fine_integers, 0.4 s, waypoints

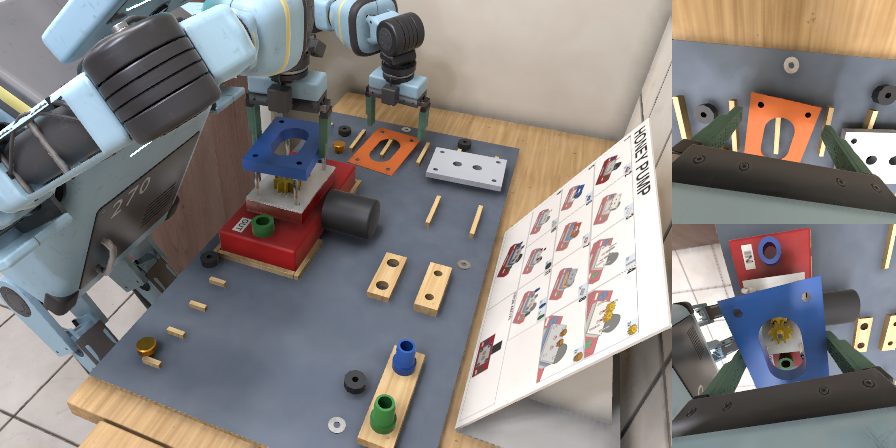R 319 107 174, 0 0 -100, 99 12 0, 104. L 400 450 55, 1 10 -100, 99 -14 0, 110. Base. Camera 685 -585 626, -30 73 -62, 92 39 1
31933,10748,17415,-20818,-23478,49,10360,40029,44992,5505,-23169,-20175,-1108,10979,0,0,0

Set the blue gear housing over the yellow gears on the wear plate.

31201,12382,15990,-22025,-22310,-116,9766,40131,45156,5224,-23154,-20196,-1164,10979,-10,-17,1
